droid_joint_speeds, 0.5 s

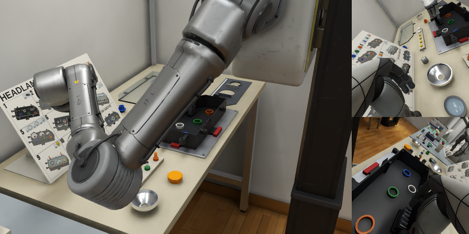R joints 11 69 -45 119 86 -48 -56, 396 -309 60, 0 0 -100, 3 100 0, 33, tips 13 16 134, 16 85 136, 7 47 80, -11 43 71. L joints 20 43 -32 117 62 -70 -20, 532 180 143, 0 0 -100, -36 93 0, 45, tips 14 -20 134, 25 -81 135, 6 -81 135, -11 -43 71. Torso joints 891. Base. Camera -113 905 694, 38 -80 -47, -90 -43 -1

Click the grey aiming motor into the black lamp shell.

[0.02, 0.12, 0.07, 0.14, 0.06, -0.03, 0.09, 0.68, 0.000, 0.000, 0.000, 0.000, 0.000, 0.000, 0.000, 0.000, 0.000, 0.000, 0.000, 0.000, 0.00, 0.00, 0.00, 0.00, 0.00, 0.00, 0.00, 0.56, 0.000, 0.000, 0.000, 0.000, 0.000, 0.000, 0.000, 0.000, 0.000, 0.000, 0.000, 0.000, 0.000, 0.000, 0.000, 0.000]
